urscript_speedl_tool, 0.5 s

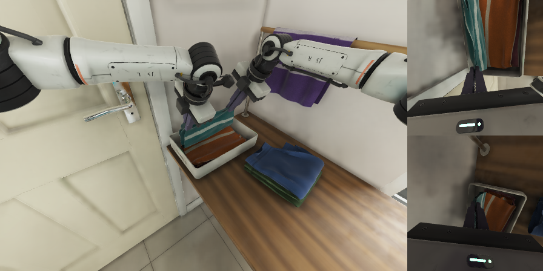R 108 328 531, -31 89 33, 50 45 -74, 4. L -55 328 417, -21 89 40, 52 45 -72, 3. Base. Head 0 42. Camera 468, 0 67 74, 100 0 0

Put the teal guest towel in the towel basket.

speedl(in_tool([0.002, 0.042, 0.038, -0.06, -0.01, 0.01]), a=5) # right
rq_move(254) # right
speedl(in_tool([-0.002, 0.041, 0.037, -0.06, 0.00, 0.00]), a=5) # left
rq_move(255) # left
set_base([0.000, 0.000, 0.000])
set_head([0.00, 0.00])
